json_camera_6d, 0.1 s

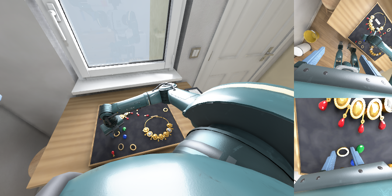R -186 214 600, 0 71 70, 75 -46 48, 46. L -344 22 160, 0 72 69, 77 -44 46, 110. Base. Head -39 44. Camera 1403, 0 -72 -69
{"right": {"position": [-0.186, 0.214, 0.600], "rotation": [-0.664, -0.524, 0.533, 0.747, -0.464, 0.476], "gripper": 0.046}, "left": {"position": [-0.344, 0.022, 0.160], "rotation": [-0.636, -0.537, 0.555, 0.772, -0.441, 0.457], "gripper": 0.110}, "base": [0.000, 0.000, 0.000], "head": [-0.687, 0.767]}

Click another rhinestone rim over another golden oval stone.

{"right": {"position": [-0.186, 0.214, 0.600], "rotation": [-0.664, -0.524, 0.534, 0.748, -0.464, 0.475], "gripper": 0.030}, "left": {"position": [-0.344, 0.022, 0.160], "rotation": [-0.636, -0.537, 0.555, 0.772, -0.441, 0.458], "gripper": 0.110}, "base": [0.000, 0.000, 0.000], "head": [-0.685, 0.766]}
